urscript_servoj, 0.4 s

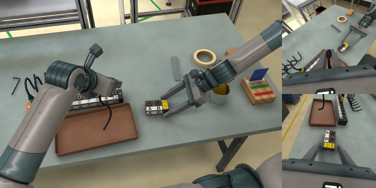R joints 106 10 -116 115 -120 24 48, 498 201 24, 12 70 -71, 99 -16 0, 75. L joints 0 95 22 123 111 -64 173, 510 388 207, 49 -45 -75, -68 -74 0, 20. Torso joints 588. Camera -13 423 811, 60 -14 -79, -24 -97 -1
servoj([1.8537, 0.1710, -2.0205, 2.0037, -2.1028, 0.4120, 0.8340]) # right
rq_move(106) # right
servoj([0.0044, 1.6569, 0.3821, 2.1399, 1.9450, -1.1179, 3.0176]) # left
rq_move(214) # left
set_torso([0.588])

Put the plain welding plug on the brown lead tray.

servoj([1.8876, 0.1788, -2.0258, 2.0151, -2.0689, 0.3973, 0.8240]) # right
servoj([0.3716, 1.5727, 0.0588, 2.1516, 1.8859, -1.1782, 3.0470]) # left
rq_move(254) # left
